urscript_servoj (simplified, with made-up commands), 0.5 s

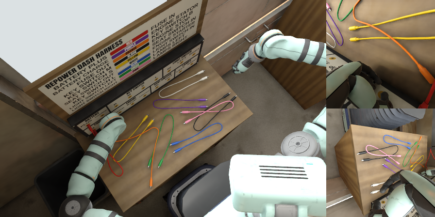R joints 60 104 -49 119 125 -69 -68, 458 -368 166, 56 -31 -77, -22 84 -50, 11, tips 14 23 90, 15 56 91, 5 37 62. L joints 86 54 -84 93 86 -67 -27, 597 181 37, 54 48 -70, 3 81 58, 10, tips 14 -23 91, 15 -56 91, 5 -37 62. Torso joints 208. Base. Camera 242 160 1075, 25 -18 -95, -60 -80 0
right: servoj([1.0448, 1.8179, -0.8469, 2.0818, 2.1770, -1.2057, -1.1857])
right: rq_move(221)
right: set_thumb([0.014, 0.023, 0.090])
right: set_index([0.015, 0.056, 0.091])
right: set_middle([0.005, 0.037, 0.062])
left: servoj([1.5027, 0.9425, -1.4659, 1.6315, 1.5089, -1.1675, -0.4649])
left: rq_move(222)
left: set_thumb([0.014, -0.023, 0.091])
left: set_index([0.015, -0.056, 0.091])
left: set_middle([0.005, -0.037, 0.062])
set_torso([0.208])
set_base([0.000, 0.000, 0.0000])

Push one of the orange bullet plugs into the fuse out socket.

right: rq_move(222)
right: set_middle([0.005, 0.037, 0.063])
left: servoj([1.5043, 0.9475, -1.4727, 1.6578, 1.4762, -1.1788, -0.4055])
left: set_thumb([0.014, -0.023, 0.090])
left: set_index([0.015, -0.057, 0.091])
